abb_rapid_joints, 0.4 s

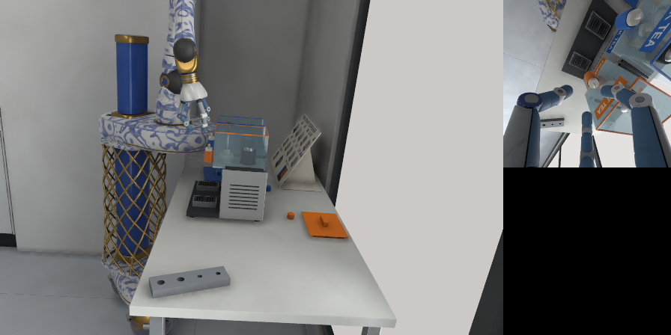R joints 5 5 -43 130 22 48 -91, 326 -196 1037, 19 13 -97, 86 46 23, 49, tips 0 -33 147, 28 16 147, -28 16 146. Torso joints 582. Base. Camera 1074 -1298 1349, -41 85 -32, 88 46 9
MoveAbsJ [4.9,4.7,-42.8,129.5,22.2,47.7,-90.9], vmax, fine, tool0;
g_MoveTo 48.6;
Set_thumb [0.0,-33.1,146.8];
Set_index [27.6,16.0,146.5];
Set_middle [-27.7,15.9,146.5];
Set_torso [582.1];
Set_base [0.0,0.0,0.0];

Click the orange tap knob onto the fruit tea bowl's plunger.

MoveAbsJ [-2.1,1.7,-38.0,121.0,15.4,50.9,-57.3], vmax, fine, tool0;
g_MoveTo 86.7;
Set_thumb [0.0,-51.7,146.9];
Set_index [44.5,26.1,146.6];
Set_middle [-44.6,26.0,146.5];
Set_base [-0.1,-0.2,0.0];
